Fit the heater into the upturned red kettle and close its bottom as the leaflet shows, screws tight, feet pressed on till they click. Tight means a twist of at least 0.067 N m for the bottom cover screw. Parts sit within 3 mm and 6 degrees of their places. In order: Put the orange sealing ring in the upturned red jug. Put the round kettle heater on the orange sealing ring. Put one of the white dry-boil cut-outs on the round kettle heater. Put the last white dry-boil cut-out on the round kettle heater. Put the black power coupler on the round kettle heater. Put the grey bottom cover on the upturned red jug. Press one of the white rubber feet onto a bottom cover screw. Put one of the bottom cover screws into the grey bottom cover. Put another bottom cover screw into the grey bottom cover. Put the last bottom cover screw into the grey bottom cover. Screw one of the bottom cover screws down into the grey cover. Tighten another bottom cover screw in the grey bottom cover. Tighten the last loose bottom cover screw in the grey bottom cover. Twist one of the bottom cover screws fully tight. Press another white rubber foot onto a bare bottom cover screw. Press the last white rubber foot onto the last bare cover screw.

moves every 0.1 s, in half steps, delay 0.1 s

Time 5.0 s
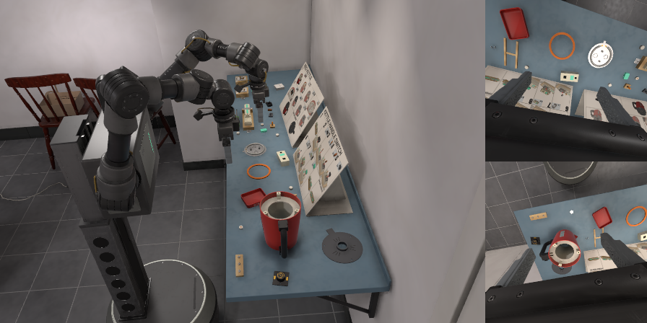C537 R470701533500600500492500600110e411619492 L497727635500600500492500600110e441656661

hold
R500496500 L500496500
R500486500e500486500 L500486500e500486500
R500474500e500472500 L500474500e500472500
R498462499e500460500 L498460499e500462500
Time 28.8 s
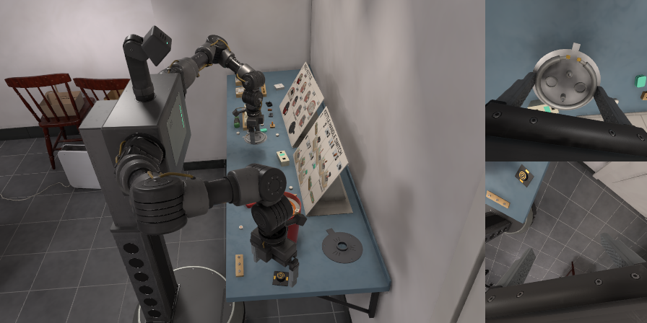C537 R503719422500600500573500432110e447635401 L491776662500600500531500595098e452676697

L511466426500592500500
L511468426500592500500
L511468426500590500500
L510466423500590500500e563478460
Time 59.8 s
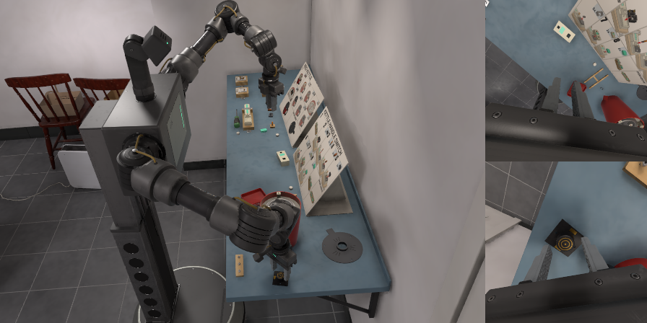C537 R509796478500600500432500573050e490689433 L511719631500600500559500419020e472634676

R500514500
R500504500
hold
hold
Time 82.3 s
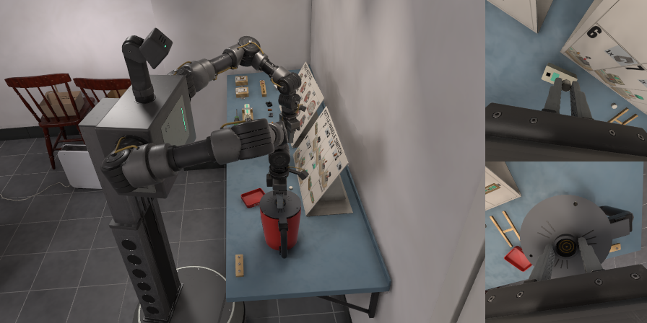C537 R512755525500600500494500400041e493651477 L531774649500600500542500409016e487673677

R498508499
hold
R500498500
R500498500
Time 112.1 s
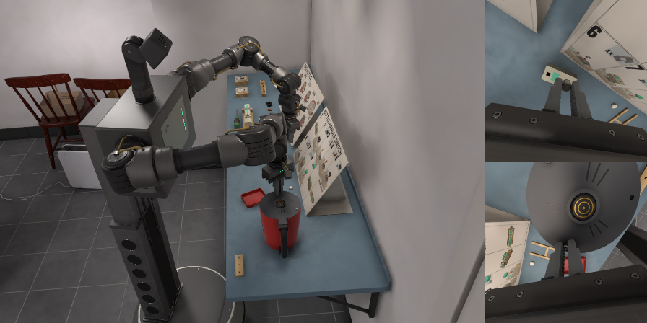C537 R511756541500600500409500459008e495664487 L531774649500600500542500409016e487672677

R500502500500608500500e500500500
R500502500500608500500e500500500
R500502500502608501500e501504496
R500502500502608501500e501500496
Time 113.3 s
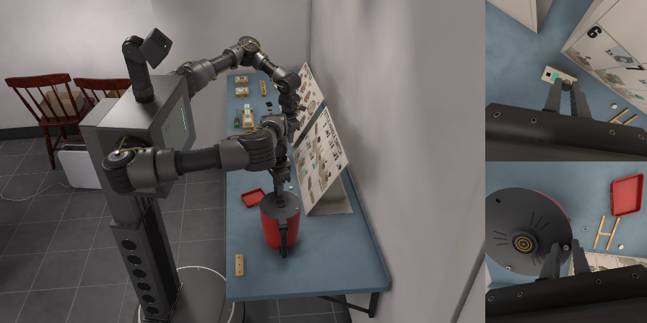C537 R511756541500600500461500592019e495667486 L531774649500600500542500409016e487673677

R494438494500494500500e493428493
R480440480500464500500e492432480
R463460466500432500504
R456472454500416500500
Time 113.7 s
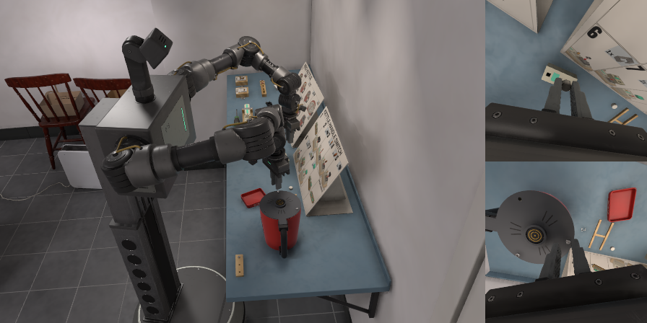C537 R507745537500600500439500580023e493654482 L531774649500600500542500409016e487673677

R453480452500410500497
R449486450499408502500
R448490449499408502500e489468455
R448502451499410502500e491476456
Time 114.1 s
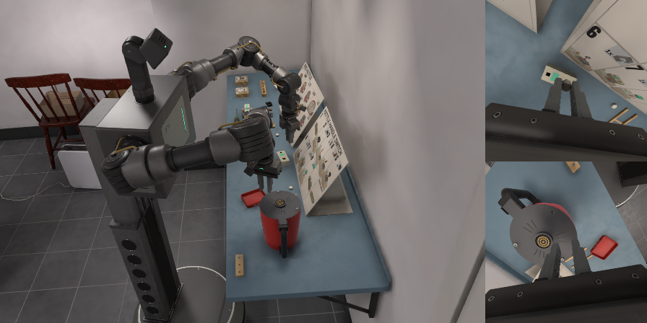C537 R498742528500600500405500532020e492649474 L531774648500600500542500409016e487673677

R449518450500412500500e493492460
R448546449500420500500
R448570449499426502500
R451586451499432502500
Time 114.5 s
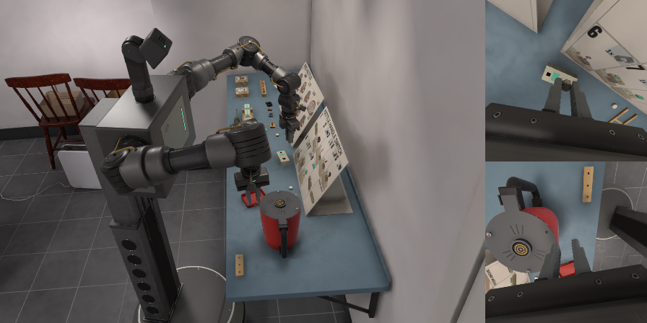C537 R486751516501600500407500464020e492650464 L531774649500600500542500409016e487673677

R453590455500438500500
R455590456500448500500
R457590457500456500500
R457596460500462500500e501586477
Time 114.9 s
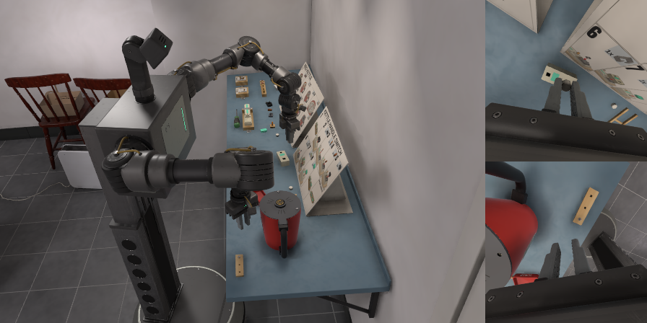C537 R476770506500600500428500431020e493668458 L531774649500600500542500409016e487673677

R463594466500468500500
R478580478500480500500
R491560492e489566488
R499532497e492540490
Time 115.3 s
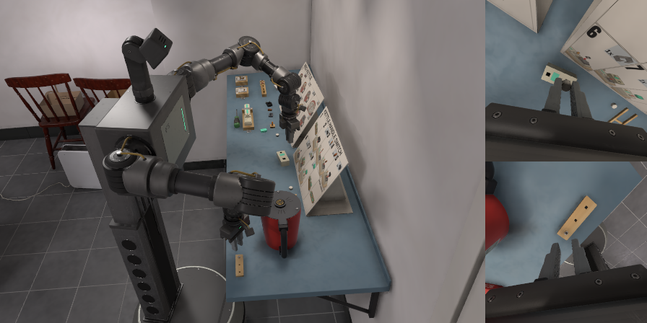C537 R471788501500600500440500420020e491684454 L531774649500600500542500409016e487672677

R500510500
hold
hold
R500500500
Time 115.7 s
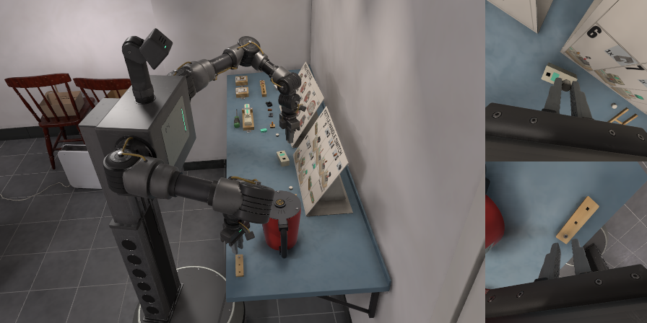C537 R471789501500600500440500420020e491686454 L531774649500600500542500409016e487673677

hold
R501510498
R501530498
R501542498
R501544498e484552487
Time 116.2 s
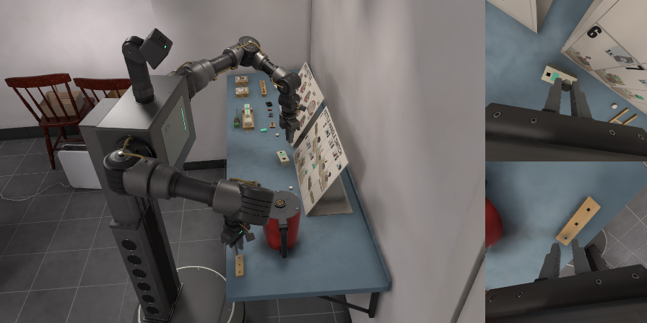C537 R471792501500600500440500420020e491689453 L531774649500600500542500409016e487673677

R501532498e483548486
Re489526491
R500502500500500500487
hold
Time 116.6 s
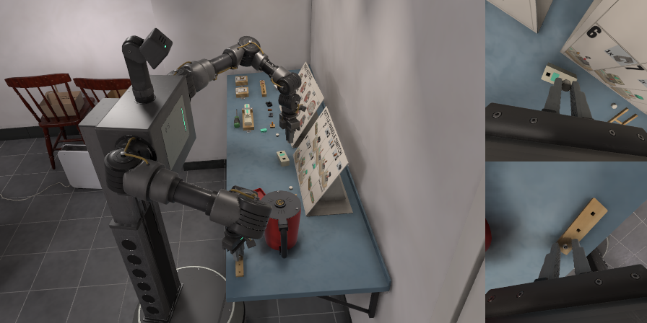C537 R472799501500600500440500420020e488697451 L531774648500600500542500409016e487673677

hold
R500500500
hold
hold
R500500500500500500497
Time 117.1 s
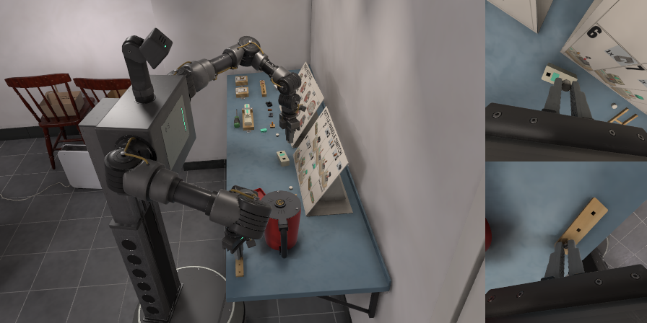C537 R471799501500600500440500420008e488697451 L531774649500600500542500409016e487673677

hold
hold
R500492500
R500482500
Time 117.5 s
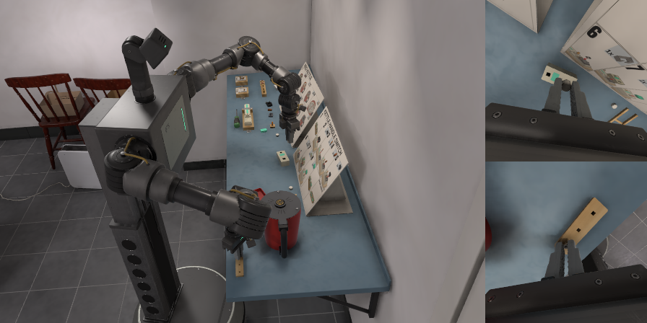C537 R471798501500600500440500420008e488697451 L531774649500600500542500409016e487673677

R500476500
R498472499
R498456499
R500434500
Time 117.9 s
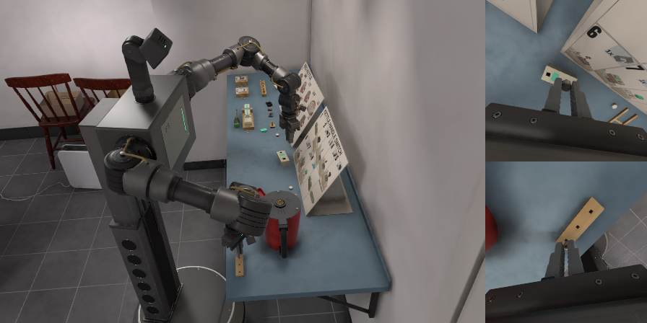C537 R472794501500600500440500420008e489693451 L531774649500600500542500409016e487673677

R502412501
R502398501498496499500e514404507
R507404504500482500500e509404508
R515420510500462500500
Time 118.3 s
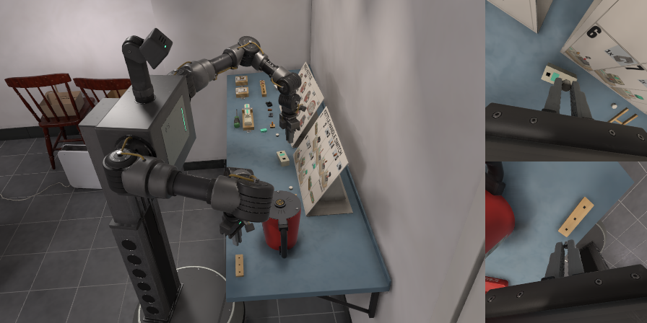C537 R472776501500600500440500420008e491678452 L531774649500600500542500409016e487673677

R519446510499438502500
R519464510499418502500
R521474512500410500500
R524474514500408500500
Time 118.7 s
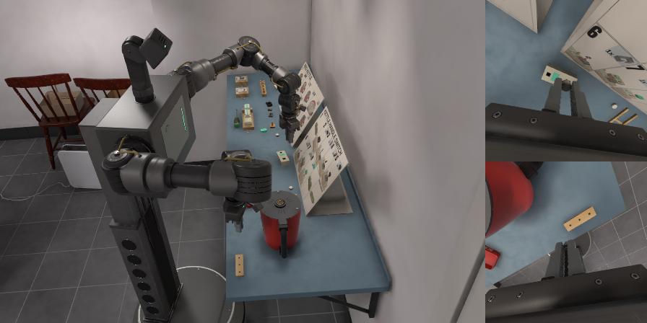C537 R475763503500600500479500402008e491665453 L531774649500600500542500409016e487673677

R526474515500406500500e499472509
R526474515500406500500e499468509
R526476515500406500500e499472509
R524476514502406501500e497474508
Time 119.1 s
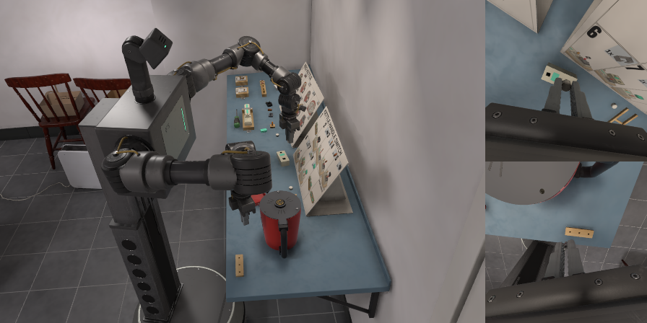C537 R481757507500600500553500415008e491658455 L531774649500600500542500409016e487672677

R526476515500408500500
R526476515500406500500
R526476515500408500500
R526474515500408500500
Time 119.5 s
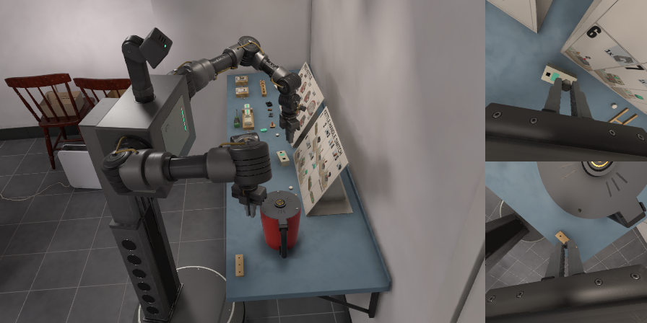C537 R487752510500600500595500469008e491653457 L531774649500600500542500409016e487672677

R526474515500406500500
R524476514500408500500e496470514
R524476514500408500500e495468516
R526476515500406500500e495470516
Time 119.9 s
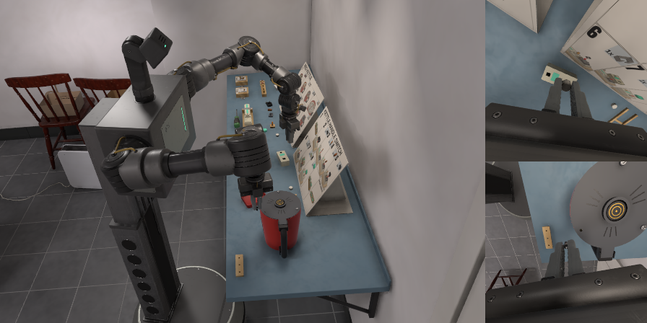C537 R492747513500600500596500528008e490649460 L531774649500600500542500409016e487672677

R524484514500406500500e497478515
R519496510502414501500e498486513
R513518506500448500500e505508511
R508536503e509526511
